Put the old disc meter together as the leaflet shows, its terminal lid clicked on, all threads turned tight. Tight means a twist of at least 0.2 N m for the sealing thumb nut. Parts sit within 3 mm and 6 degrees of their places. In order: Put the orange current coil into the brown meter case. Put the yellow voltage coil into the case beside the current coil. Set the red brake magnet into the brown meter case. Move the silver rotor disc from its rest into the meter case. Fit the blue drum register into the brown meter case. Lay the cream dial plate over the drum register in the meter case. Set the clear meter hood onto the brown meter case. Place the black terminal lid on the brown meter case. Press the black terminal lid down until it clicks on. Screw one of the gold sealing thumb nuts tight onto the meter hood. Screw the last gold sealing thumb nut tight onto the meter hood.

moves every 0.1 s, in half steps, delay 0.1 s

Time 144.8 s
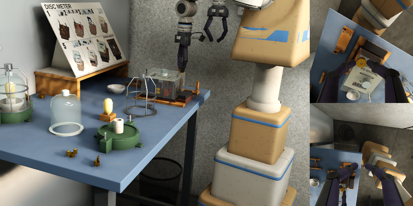C517 R575537632500600500595500469015t500484646i500515647e612448667 L536563589500600500529500404024t500520646i500480646e516472545

Lt500498499i500504499
L502498498500496500500t500494498i500510497
L502498498500504500500t500492497i500514495
L502498498500532500500
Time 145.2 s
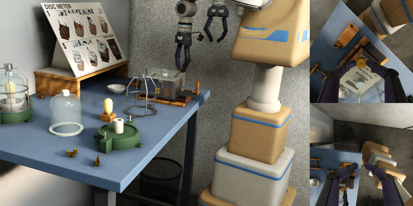C517 R575537632500600500595500469015t500484646i500515647e612448667 L535563589500600500538500407021t500519646i500481646e515472545

L502498498500566500500t500490497i500514495
L502498498500596500500i500514495e510480505
L502498496500614500500i500514495
L500496496500620500500t500489496i500515494
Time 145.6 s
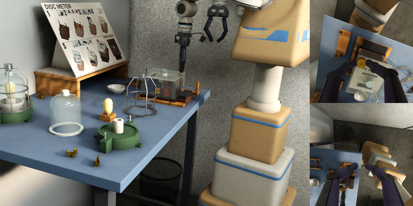C517 R575537632500600500595500469015t500484646i500515647e612448667 L536563589500600500477500403020t500518646i500482646e517469545

L500498498500622500500e512474503
L502498498500622500500t500490496
L502496498500624500500
L502496498500620500500
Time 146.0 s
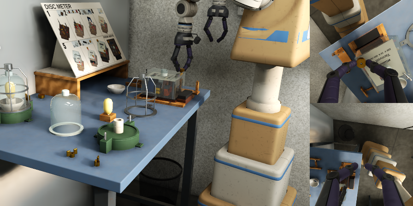C517 R575537632500600500595500469015t500484646i500515647e612448667 L536563589500600500417500444019t500518646i500482646e519465546

L500498498500624500500e516476505
L502498496500622500500
L502496496500624500500
L502498496500624500500
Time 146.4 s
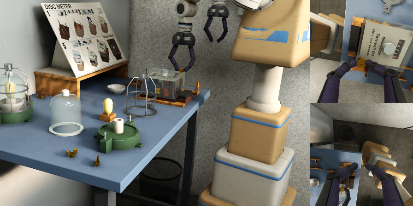C517 R575537632500600500595500469015t500484646i500515647e612448667 L536564589500600500403500525019t500518646i500482646e522460547

L500498496500624500500e504496502
L500496496500624500500e498504500
L500498496500624500500e494506498
L502498496500622500500
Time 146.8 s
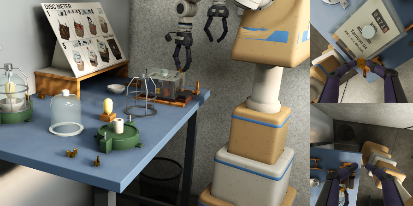C517 R575537632500600500595500469015t500484646i500515647e612448667 L536564589500600500457500590019t500518646i500482646e524458547

L502498496500622500500e498502500
L500496496500620500500
L500496496500624500500e496504498
L500498496500620500500e498504500
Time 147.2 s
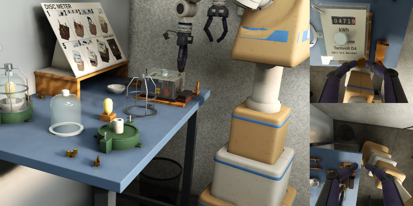C517 R575537632500600500595500469015t500484646i500515647e612448667 L536564589500600500550500587019t500518646i500483646e524458548

L500498498500622500500e498504500
L500496498500622500500e498502500
L500496496500624500500
L500498496500624498500e498504500
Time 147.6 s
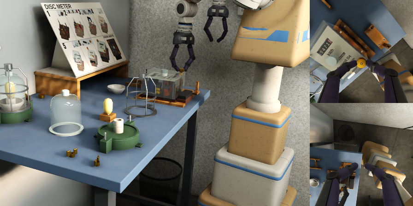C517 R575537632500600500595500469015t500484646i500515647e612448667 L536564589500600500595500530019t500518646i500483646e524458547

L500498496500622500500
L500498498500608500500
L502496498500588500500
L502496496500554500500
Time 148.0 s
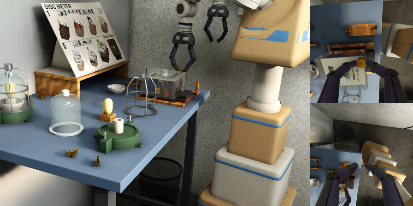C517 R575537632500600500595500469015t500484646i500515647e612448667 L536564589500600500585500447019t500518646i500483646e526456548

hold
Lt500493497i500510497
L500498498500500500500t500495499i500505499
hold
Li500506498
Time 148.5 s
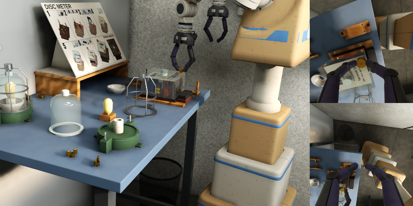C517 R575537632500600500595500469015t500484646i500515647e612448667 L536564589500600500579500439020t500518646i500482646e526456548

Lt500496499i500505499
L500498496t500499499i500502499
Lt500501500i500499500
Lt500503500i500497500
L502498498502494500500t500505500i500495500
L502498498502466500500
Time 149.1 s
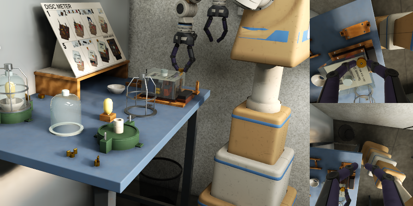C517 R575537632500600500595500469015t500484646i500515647e612448667 L535564589500600500579500439024t500520646i500480646e526456548

L502498496500434500500
L502496498500404500500t500501500
L502498498500388500500i500499500
L502498498500378500500
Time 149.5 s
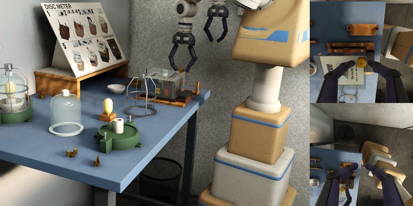C517 R575537632500600500595500469015t500484646i500515647e612448667 L536564589500600500597500475032t500525646i500476646e524458547

L502498496500378500500
L500498496500380500500
L500498498500376500500
L502498498500378500500
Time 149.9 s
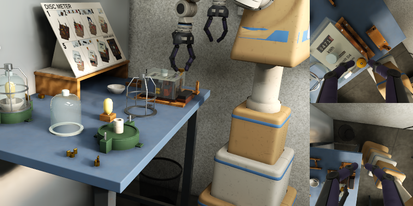C517 R575537632500600500595500469015t500484646i500515647e612448667 L535564589500600500576500565032t500525646i500476646e519465546

L502498498500378502500
L502498496500378502500
L502496498500378500500e492522498
L502496498500380500500
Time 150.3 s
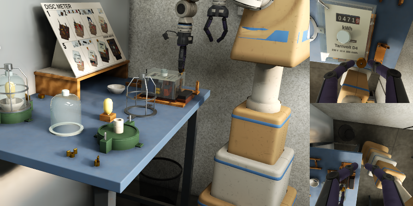C517 R575537632500600500595500469015t500484646i500515647e612448667 L536564589500600500510500600032t500525646i500476646e517469545

L502498498500378500500e498508500
L502498496500380500500
L502498496500376500500e502500502
L502498498500378500500e502498502
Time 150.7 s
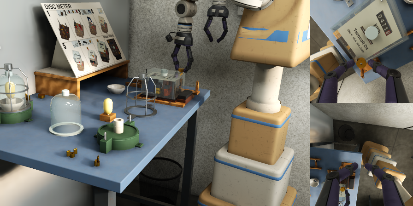C517 R575537632500600500595500469015t500484646i500515647e612448667 L536564589500600500431500573032t500525646i500476646e516471545

L502498498500376500500e504496504
L500498498500376500500e500506502
L500498496500376500500e502500502
L500498496500376500500
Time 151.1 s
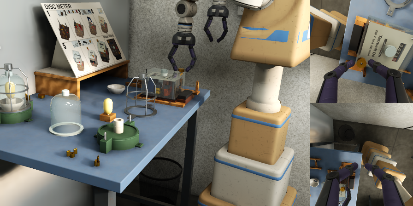C517 R575537632500600500595500469015t500484646i500515647e612448667 L536564589500600500400500496032t500525646i500476646e516471545

L502496498500380500500e502500502
L502496498500380500500e502500502
L502498498500376500500e502496502
L502498496500376500500e500500500
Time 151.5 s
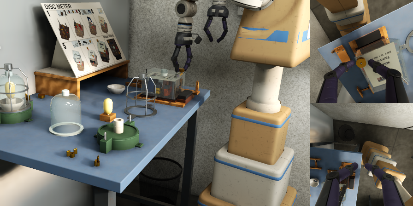C517 R575537632500600500595500469015t500484646i500515647e612448667 L536564589500600500438500421032t500525646i500476646e516471545

L500498496500380500500t500495500i500505500
L502498496500392500500e496510498
L502496498500412500500t500495500
L502498498500446500500t500496500i500505500
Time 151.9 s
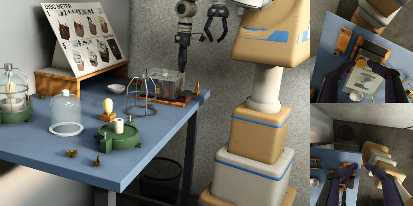C517 R575537632500600500595500469015t500484646i500515647e612448667 L536564589500600500516500401026t500521646i500479646e516472545

L500498498500478500500t500497499i500504499
Lt500493497i500511496
L500498498502504500500t500489496i500516494
L502498498502534500500
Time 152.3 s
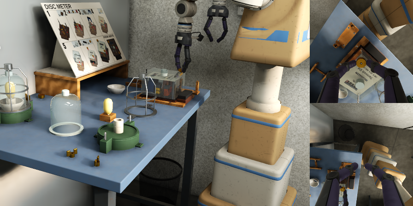C517 R575537632500600500595500469015t500484646i500515647e612448667 L536564589500600499539499408021t500519646i500481646e515473545

L502496498500566500500t500489496
L502496498500596502500e510478505
L502498498500614500500
L502496496500620500500
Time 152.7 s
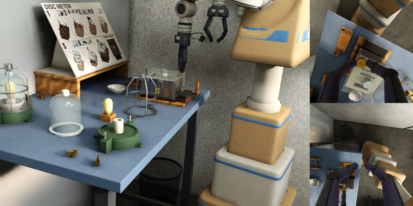C517 R575537632500600500595500469015t500484646i500515647e612448667 L535564589500600500500500400020t500519646i500482646e516471545

L502496496500620500500e510478503
L502498496500622500500
L502498498500622500500e514474505
L502496498500622500500
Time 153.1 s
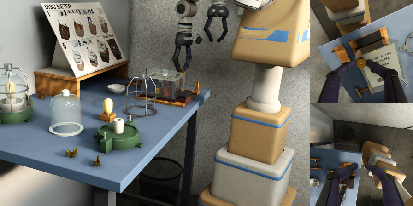C517 R575537632500600500595500469015t500484646i500515647e612448667 L536564589500600500424500434020t500518646i500481646e518466546

L502496496500622500500
L502498496500620500500e516478505
L502498496500622500500
L502496498500622500500
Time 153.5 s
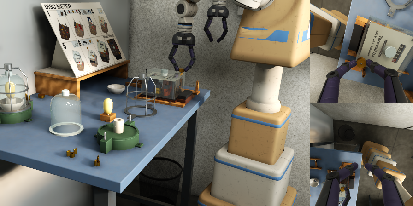C517 R575537632500600500595500469015t500484646i500515647e612448667 L536564589500600500401500514020t500519646i500482646e522461547

L502496496500622500500e506494504
L502498496500622500500e498502500
L500498496500622500500
L500498496500620500500e500502500
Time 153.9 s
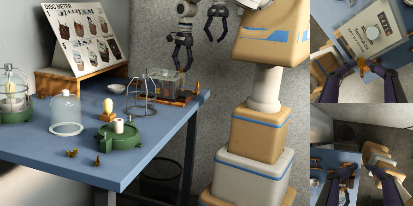C517 R575537632500600500595500469015t500484646i500515647e612448667 L536564589500600500456500590020t500518646i500482646e524458548

L500496496500622500500
L500496496500622500500e496504498
L500498496500624500500e496504500
L500498498500622500500e496504500
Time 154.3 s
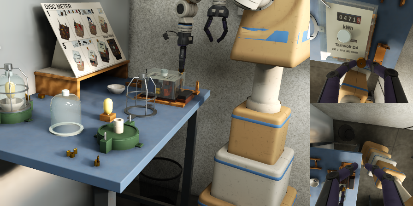C517 R575537632500600500595500469015t500484646i500515647e612448667 L536564589500600500529500596020t500519646i500482646e524458548

L500498498500624500500e498504500
L500498498500622500500e498502498
L500496496500622500500e498502498
L500496498500624500500
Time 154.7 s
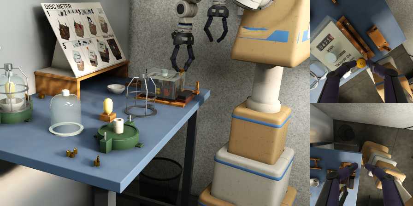C517 R575537632500600500595500469015t500484646i500515647e612448667 L536564589500600500591500542020t500519646i500482646e524459547

L500498498500620500500
L500498498500606500500
L500496498500590500500
L500496498500556498500
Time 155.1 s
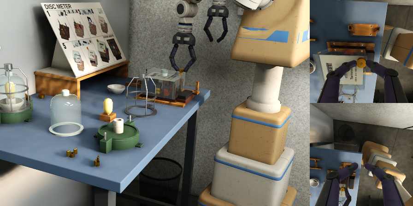C517 R575537632500600500595500469015t500484646i500515647e612448667 L536564589500600500589500454020t500519646i500482646e527455549

hold
hold
hold
Lt500494498i500508498
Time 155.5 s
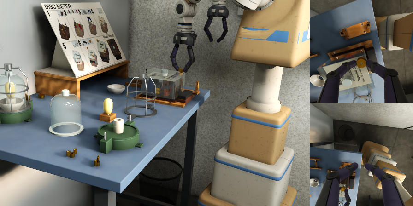C517 R575537632500600500595500469015t500484646i500515647e612448667 L536564589500600499580499440020t500519646i500482646e527455548

Lt500501500i500501500
Lt500502500i500498500
L502498498502494500500t500504500i500496500
L502498496500466500500i500496500
L502498496500434500500
L502498498500408500500t500502500i500498500
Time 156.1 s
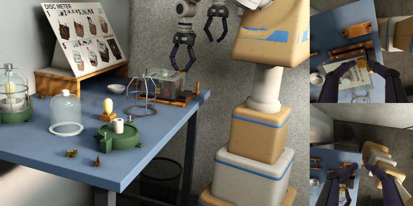C517 R575537632500600500595500469015t500484646i500515647e612448667 L536564589500600500585500448028t500523646i500478646e526456548

L502498498500390502500
L502498496500382500500i500499500
L502498496500380500500e484520495
L500498496500378500500
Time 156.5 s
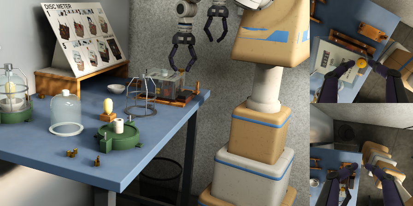C517 R575537632500600500595500469015t500484646i500515647e612448667 L536564589500600500596500528032t500525646i500476647e522461547

L502498498500378502500
L502498498500380502500
L502498498500380500500
L500498498500380500500
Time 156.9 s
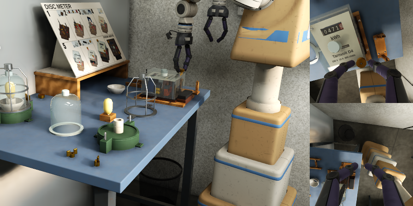C517 R575537632500600500595500469015t500484646i500515647e612448667 L536564589500600500541500591032t500525646i500476647e519466546

L500498496500382500500
L502498496500378500500
L502498496500378500500e492522498
L502498498500380500500
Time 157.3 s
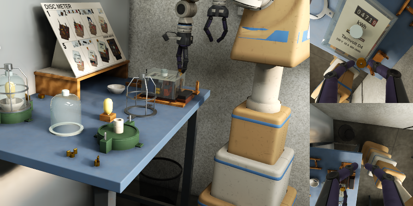C517 R575537632500600500595500469015t500484646i500515647e612448667 L536564589500600500469500595032t500525646i500476647e516470545

L502496498500380500500e500500500
L502498498500380500500
L502496498500380500500e504498504
L502498498500378500500e502500502
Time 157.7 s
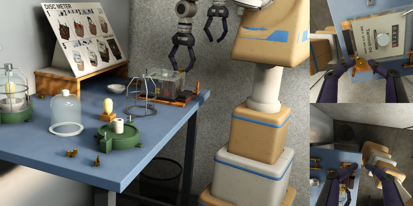C517 R575537632500600500595500469015t500484646i500515647e612448667 L536564589500600500405500530032t500525646i500476647e516472545

L500498496500378500500e504498504
L500498496500378500500e500502500
L500496496500378500500e502498502
L502498498500382500500
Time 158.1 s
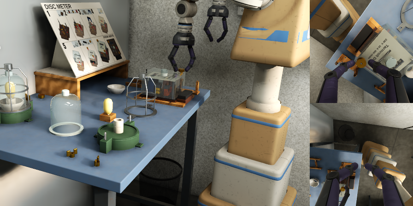C517 R575537632500600500595500469015t500484646i500515647e612448667 L536564589500600500410500457032t500525646i500476647e516471545

L502498498500380500500e502498502
L502498498500378500500
L502496496500380500500t500495500i500505500e500500500
L502498496500394500500e498500498
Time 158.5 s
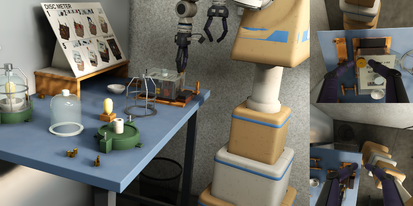C517 R575537632500600500595500469015t500484646i500515647e612448667 L536564589500600500473500404032t500525646i500476647e516471545

L500498496500412500500t500495500i500505500
L502498498500450500500t500495500i500505500
L502498498502480500500t500499499i500502499
Lt500493497i500510496
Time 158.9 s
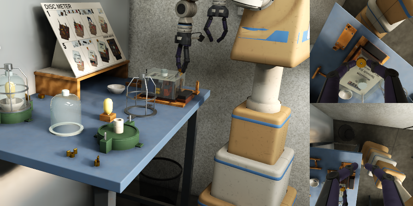C517 R575537632500600500595500469015t500484646i500515647e612448667 L536564589500600500533500406022t500519647i500481647e516472545

L500498498500504500500t500487495i500518493
L500496498500532500500t500484494i500523490
L502496498500566500500
L502496498500596500500t500484494
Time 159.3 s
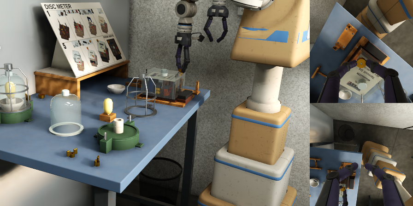C517 R575537632500600500595500469015t500484646i500515647e612448667 L536564589500600500520500402019t500518646i500483646e516471545

L502496498500612500500e512472505
L500496498500618500500
L502496498500622500500
L502496498500620500500
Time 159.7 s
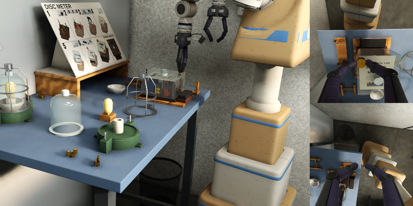C517 R575537632500600500595500469015t500484646i500515647e612448667 L536564589500600499445500416018t500517646i500483646e518466546

L502496498502620500500
L502496498502620500500e514474503
L502496498500620500500
L502496498500620500500
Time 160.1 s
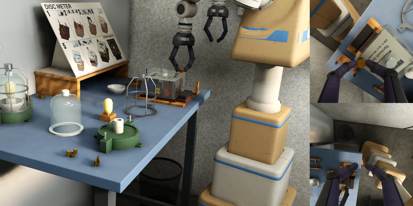C517 R575537632500600500595500469015t500484646i500515647e612448667 L536564589500600500403500475018t500518646i500483646e520463546

L502496498500620500500
L502496496500618500500
L502496496500620500500e506494504
L502496498500622500500e500500500
